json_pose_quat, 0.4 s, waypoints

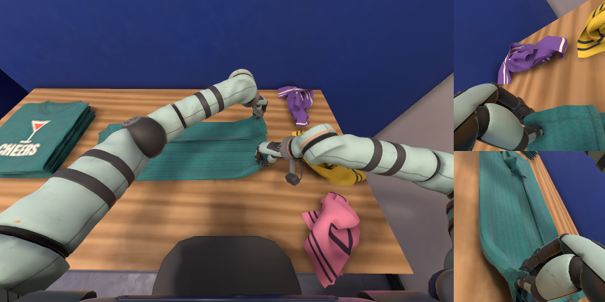R 399 -118 885, 0 0 -100, 69 73 0, 0, tips 15 39 102, 19 48 106, 4 43 103. L 603 -121 885, 0 0 -100, -71 71 0, 0, tips 15 -37 102, 18 -49 106, 7 -48 105. Base. Head 0 48. Camera 148 -2 1335, 55 0 -83, 0 -100 0
{"right": {"position": [0.399, -0.118, 0.885], "rotation": [0.001, -0.369, -0.929, 0.000], "gripper": 0.000, "thumb": [0.015, 0.039, 0.102], "index": [0.019, 0.048, 0.106], "middle": [0.004, 0.043, 0.103]}, "left": {"position": [0.603, -0.121, 0.885], "rotation": [0.000, 0.382, -0.924, 0.000], "gripper": 0.000, "thumb": [0.015, -0.037, 0.102], "index": [0.018, -0.049, 0.106], "middle": [0.007, -0.048, 0.105]}, "base": [0.000, 0.000, 0.000], "head": [0.000, 0.837]}

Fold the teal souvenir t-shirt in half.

{"right": {"position": [0.399, -0.115, 0.894], "rotation": [0.000, -0.365, -0.931, -0.006], "thumb": [0.019, 0.070, 0.080], "index": [0.015, 0.020, 0.090], "middle": [0.004, 0.033, 0.098]}, "left": {"position": [0.604, -0.119, 0.893], "rotation": [-0.001, 0.382, -0.924, 0.005], "thumb": [0.019, -0.070, 0.080], "index": [0.016, -0.021, 0.091], "middle": [0.004, -0.035, 0.098]}}
